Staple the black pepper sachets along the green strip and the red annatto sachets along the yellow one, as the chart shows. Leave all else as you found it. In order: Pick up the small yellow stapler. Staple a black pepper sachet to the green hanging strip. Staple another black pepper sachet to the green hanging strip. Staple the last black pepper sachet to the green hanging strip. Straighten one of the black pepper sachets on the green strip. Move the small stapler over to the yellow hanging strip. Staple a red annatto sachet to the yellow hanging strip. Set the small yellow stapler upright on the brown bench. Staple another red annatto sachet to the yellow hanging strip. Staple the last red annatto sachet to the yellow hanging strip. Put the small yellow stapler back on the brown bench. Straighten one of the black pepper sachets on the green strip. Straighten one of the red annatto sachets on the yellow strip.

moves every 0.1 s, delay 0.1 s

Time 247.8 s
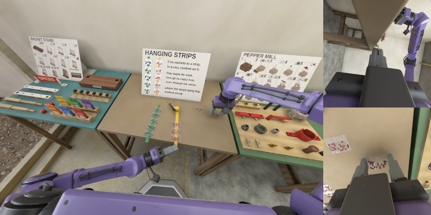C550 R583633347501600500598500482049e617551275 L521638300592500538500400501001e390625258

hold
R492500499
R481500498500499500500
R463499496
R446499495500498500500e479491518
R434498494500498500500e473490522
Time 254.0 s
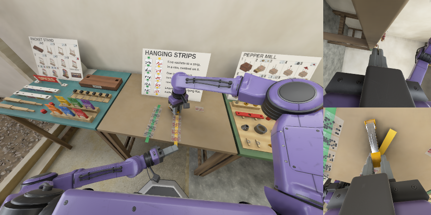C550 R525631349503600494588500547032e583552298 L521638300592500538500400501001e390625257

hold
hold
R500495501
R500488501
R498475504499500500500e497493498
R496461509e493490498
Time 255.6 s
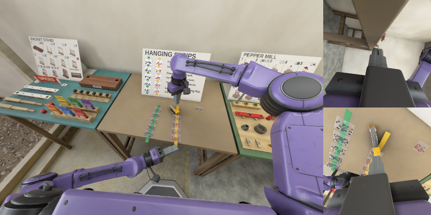C550 R523614354503600493589500547000e578547297 L521638300592500538500400501001e390625257

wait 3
R502508496501500500500
R511555478e522516501
R517592464e532529502
R506546482e515515502
R490467510e487491500
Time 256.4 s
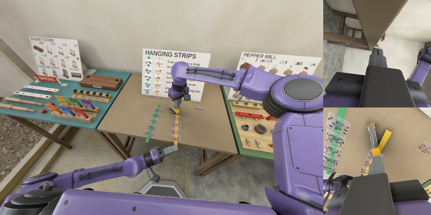C550 R526629348504600494589499546000e585552298 L521638300592500538500400501001e390625258

R488430514
R497442500
R505471488
hold
R505496494
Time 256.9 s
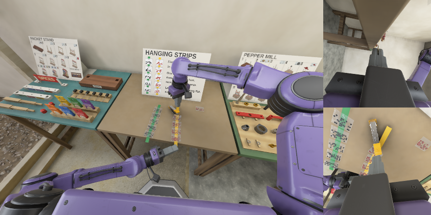C550 R525614349503600495588499547000e584544295 L521638300592500538500400501001e390625258

hold
hold
hold
hold
hold
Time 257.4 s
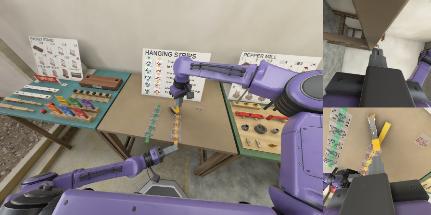C550 R525613348503600494589500547000e584544295 L521638300592500538500400501001e390625257

R499505501500500500540
R499510501500500500540
R499517502499500500540
R499520502
R498522503
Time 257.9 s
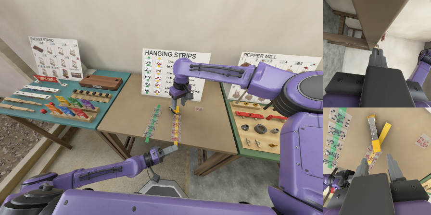C550 R525616348503600494589500546046e583546296 L521638300592500538500400501001e390625257

R498522503e499513506
R499524502
R499526501
R500526501
R500523500
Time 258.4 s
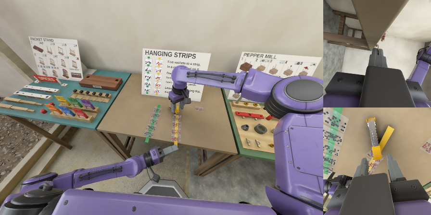C550 R524625349503600493589500546046e582550298 L521638300592500538500400501001e390625257

R500516500
hold
hold
hold
hold
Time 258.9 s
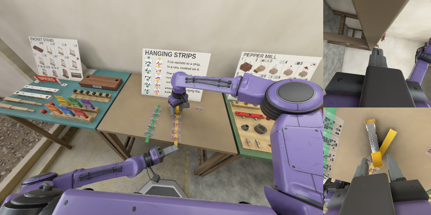C550 R524630349503600493589500547046e582552298 L521638300592500538500400501001e390625257

R500500499500500501460
R500500500500500501460
R500500500500500500462
hold
hold
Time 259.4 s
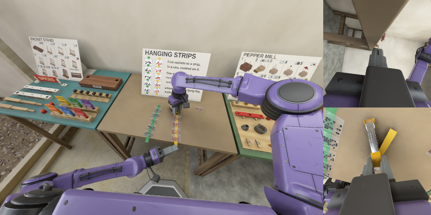C550 R524630349503600493589500547020e582552298 L521638300592500538500400501001e390625257

hold
R501499503
R501499507
R502499511
R502500513501500500500
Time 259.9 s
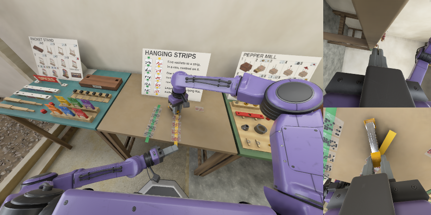C550 R525630351503600493588500547020e581552299 L521638300592500538500400501001e390625257

R502500514
R502500513
Re498507503
R501500505
hold
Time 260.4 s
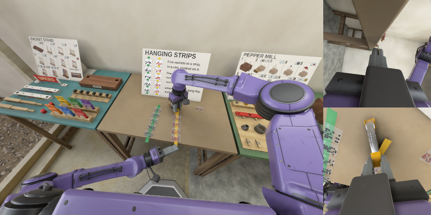C550 R525630355503600494588500547020e580554300 L521638300592500538500400501001e390625257

hold
hold
R500500500500500500524
hold
hold
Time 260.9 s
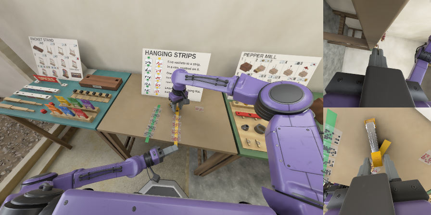C550 R525630355503600494589500547044e580555300 L521638300592500538500400501001e390625257

hold
R500499500
R500491500
R500483499500502500500
R501479495501511500500
R503481491502523500500
R505488486502534500500
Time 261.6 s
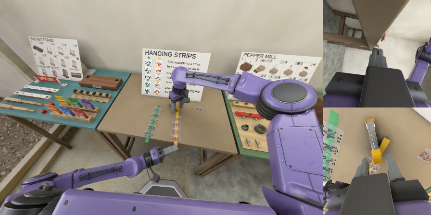C550 R525626354503600494591500542044e581551298 L521638300592500538500400501001e390625257

R506494484503541501500e512479488
R506498483503544501500e512479487
R506500482503545501500e511480486
R506501483503545500500e507479486
R506503485503542500460
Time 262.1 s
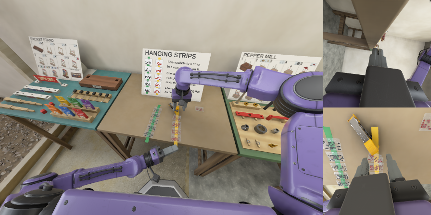C550 R527624349500600498600500490044e585543293 L521638300592500538500400501001e390626257

R505506488502533500460
R504510491501522500471
R502515494500512500500
R501519497
R500520499
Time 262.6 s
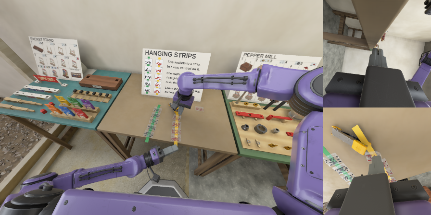C550 R529627345500600500590500456000e585539292 L521638300592500538500400501001e390625257

R500519499
R500514499
hold
R500503500
hold
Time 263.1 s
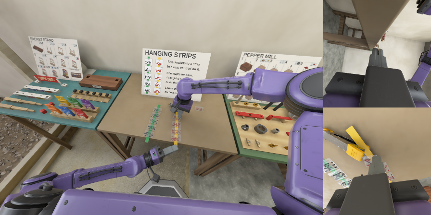C550 R529633344500600500589500455000e584541293 L521638300592500538500400501001e390625257

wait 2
R501502500
R501504500e504504501
R501506500
R501507500
R501507500
